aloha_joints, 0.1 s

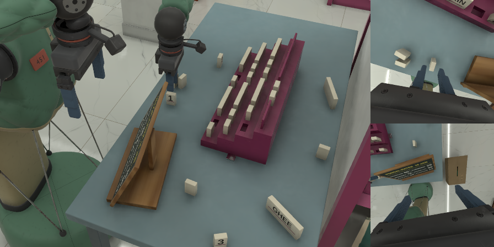R joints -1 121 32 123 -48 95 -136, 487 -372 361, 0 0 -100, 0 -100 0, 110. L joints 116 33 -107 128 -74 75 89, 547 18 82, 0 0 -100, -1 -100 0, 30. Torso joints 501. Base. Camera 813 -919 877, -16 69 -70, 97 24 0
[2.027, 0.575, -1.864, 2.229, -1.291, 1.317, 1.553, 0.27, -0.010, 2.114, 0.552, 2.151, -0.832, 1.653, -2.368, 1.00, 0.501, 0.000, 0.000, 0.000]

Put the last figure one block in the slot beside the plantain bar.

[2.017, 0.573, -1.870, 2.233, -1.301, 1.308, 1.564, 0.27, -0.010, 2.114, 0.552, 2.152, -0.832, 1.653, -2.368, 1.00, 0.501, 0.000, 0.000, 0.000]
